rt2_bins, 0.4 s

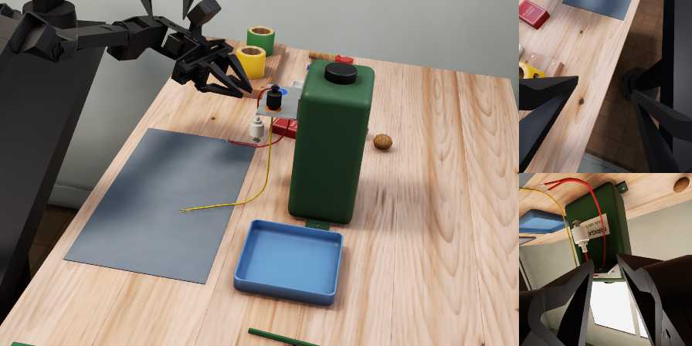R 521 -113 151, 81 -53 -27, 54 84 -4, 29. L 362 255 141, 11 -59 -80, -98 6 -17, 66. Camera 474 -1377 743, 6 85 -52, 100 -2 8

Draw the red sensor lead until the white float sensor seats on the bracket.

0 144 110 135 125 110 105 150 128 128 128 128 128 128 0
